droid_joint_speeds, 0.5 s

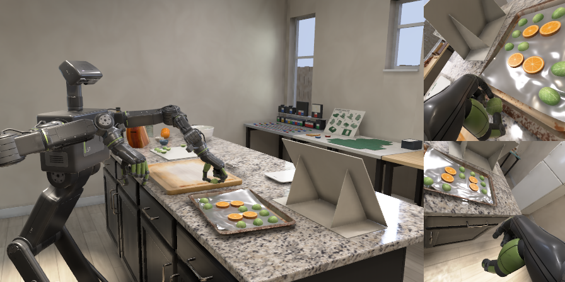R joints 100 75 -85 129 -109 78 -125, 428 -285 170, 0 0 -100, 100 0 0, 30, tips 15 15 125, 15 78 125, 7 44 74, -9 41 66, -21 39 60. L joints 97 28 -108 85 62 -58 69, 612 113 59, -1 1 -100, -100 1 1, 18, tips 17 -23 107, 17 -68 108, 6 -43 67, -10 -41 60, -21 -40 54. Torso joints 453. Base. Camera 975 -1395 534, -24 95 -18, 97 24 0

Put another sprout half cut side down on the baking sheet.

[0.01, -0.01, 0.00, 0.00, 0.00, 0.01, 0.01, 0.69, 0.000, 0.000, 0.000, 0.000, 0.000, 0.000, 0.000, 0.000, 0.000, 0.000, 0.000, 0.000, 0.000, 0.000, 0.000, -0.24, -0.42, 0.02, -0.52, -0.03, 0.18, -0.14, 0.85, 0.000, 0.000, 0.000, 0.000, 0.000, 0.000, 0.000, 0.000, 0.000, 0.000, 0.000, 0.000, 0.000, 0.000, 0.000, -0.001, 0.000, 0.000, 0.000]
